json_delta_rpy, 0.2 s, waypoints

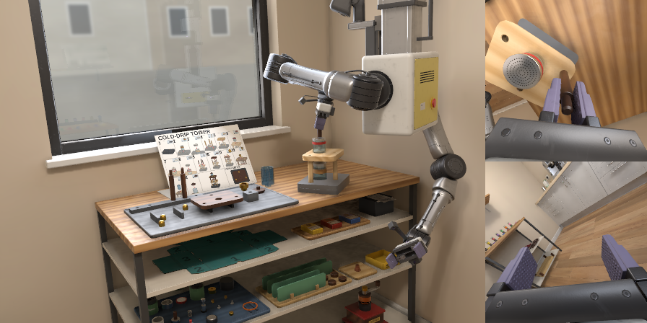R -98 238 682, -7 100 5, 85 8 -52, 94. L 397 -100 1059, 22 14 -96, 56 -83 0, 18. Base. Camera -595 1670 1344, 62 -76 -21, -78 -62 -6

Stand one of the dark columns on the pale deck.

{"right": {"position": {"x": 0.0, "y": -0.1, "z": 0.0}}, "left": {"position": {"x": 0.0, "y": 0.0, "z": -3.4}, "grip": 0.00}, "base": {"forward": 0.2, "left": -0.1, "turn_left": 0.0}}
